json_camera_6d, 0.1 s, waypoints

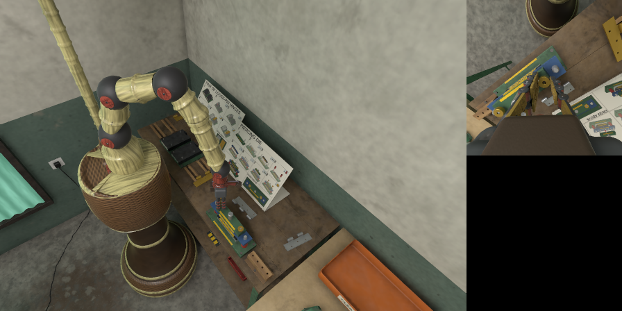R -60 232 1379, -2 64 76, -5 -76 64, 26. Base. Camera 2173, 3 -65 -76
{"arm": {"position": [-0.060, 0.232, 1.379], "rotation": [-0.998, 0.024, -0.052, -0.052, -0.765, 0.642], "gripper": 0.026}, "base": [0.000, 0.000, 0.000]}

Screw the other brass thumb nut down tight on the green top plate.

{"arm": {"position": [-0.060, 0.233, 1.381], "rotation": [-0.999, 0.017, -0.046, -0.042, -0.767, 0.640], "gripper": 0.034}, "base": [0.000, -0.001, 0.000]}
